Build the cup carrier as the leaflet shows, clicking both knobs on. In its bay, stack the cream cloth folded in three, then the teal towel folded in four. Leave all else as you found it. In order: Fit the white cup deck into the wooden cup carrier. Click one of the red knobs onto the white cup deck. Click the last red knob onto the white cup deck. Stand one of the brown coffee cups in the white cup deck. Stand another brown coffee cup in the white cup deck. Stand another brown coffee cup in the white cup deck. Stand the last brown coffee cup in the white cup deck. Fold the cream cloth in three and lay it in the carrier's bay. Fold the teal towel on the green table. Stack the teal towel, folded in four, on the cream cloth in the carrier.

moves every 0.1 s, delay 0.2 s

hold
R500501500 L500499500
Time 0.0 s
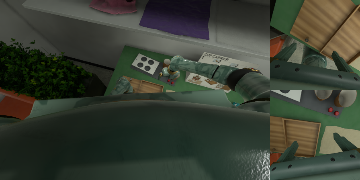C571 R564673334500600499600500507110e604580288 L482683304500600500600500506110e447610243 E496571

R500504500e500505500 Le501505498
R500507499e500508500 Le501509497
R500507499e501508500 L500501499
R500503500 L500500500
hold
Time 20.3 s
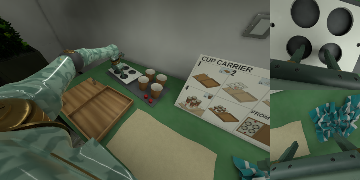C546 R597581248500600499583500444110e625545184 L469619410515598513567500426060e432548339 E534546

hold
hold
L500499500500500500460
L500500500500500500460
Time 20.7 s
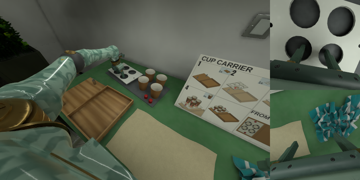C546 R597581248500600499583500444110e625545184 L469620410515598513567500426060e432549339 E534546

L500500499500500500461
hold
hold
hold
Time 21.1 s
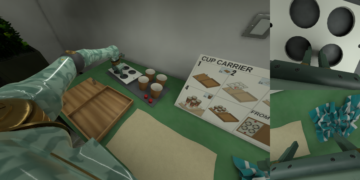C546 R597581248500600499583500444110e625545184 L469620410515598513567500426019e432549339 E534546

hold
L499495500
L498489499500501500500
L494478495
L487469489500501500500
L479463484500503499500
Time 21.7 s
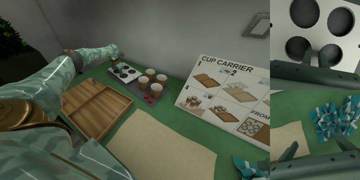C546 R597581248500600499583500444110e625545184 L469617410514598513567500425019e432548338 E534546

L474461479500504499500
L469463476500506500500
L466468475500510500500
L460479474499517500500
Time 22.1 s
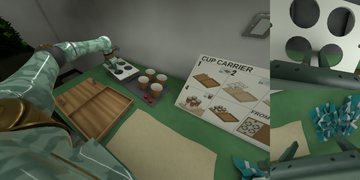C546 R597581248500600499583500444110e625545184 L460602403515598513563500423019e417541334 E534546

L455489472499524500500
L451496470500528499500
L449500469500531499500
L448502469500532500500
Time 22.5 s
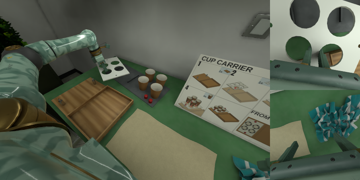C546 R597581248500600499583500444110e625545184 L443595392518598508540500408019e401539325 E534546

L448502469500532500500
L447502469500532500500
L448503470500532500500
Re500501500 L452506471500529500500e483503476
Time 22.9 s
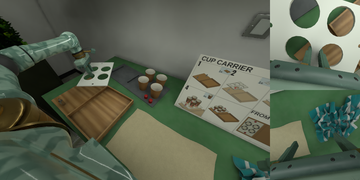C546 R597581248500600499583500444110e625545184 L422596380520598499495500400019e388540313 E534546

L457509473500526500500
L464513476500521500500
L470515479500517501500
L479512485500512500500
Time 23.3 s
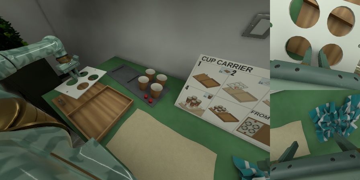C546 R597581248500600499583500444110e625545184 L403599368518598491456500410019e381540302 E534546

L488508491500507500500
L494503496500503500500
L498500498
hold
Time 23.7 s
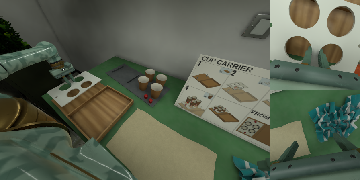C546 R597581248500600499583500444110e625545184 L395604363516598489442500418019e378541297 E534546

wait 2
L501502500499500500500
L501504501
L501505501
L501504500
